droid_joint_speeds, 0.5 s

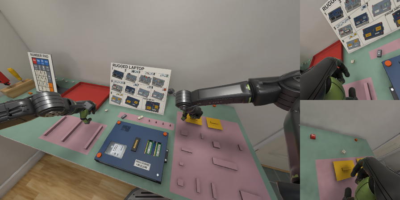R joints 106 34 -121 110 -110 92 -44, 470 -222 851, -3 -1 -100, 49 -87 -1, 16, tips 17 25 107, 17 69 108, 6 43 74, -10 40 65, -21 39 59. L joints 121 76 -125 129 61 -61 61, 430 300 906, -1 1 -100, -100 -1 1, 15, tips 17 -25 107, 18 -68 108, 6 -44 74, -10 -40 66, -21 -39 60. Torso joints 346. Base. Head 0 42. Camera 105 1 1321, 74 0 -67, 0 -100 0

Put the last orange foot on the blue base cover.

[-0.02, 0.27, -0.08, -0.55, -0.11, -0.32, -0.63, 0.84, 0.000, 0.000, 0.000, 0.000, 0.000, 0.000, 0.000, 0.000, 0.000, 0.000, 0.000, 0.000, 0.000, 0.000, 0.000, 0.00, 0.00, 0.00, 0.00, 0.00, 0.00, 0.00, 0.84, 0.000, 0.000, 0.000, 0.000, 0.000, 0.000, 0.000, 0.000, 0.000, 0.000, 0.000, 0.000, 0.000, 0.000, 0.000, 0.001, 0.000, 0.000, 0.000, 0.00, 0.00]
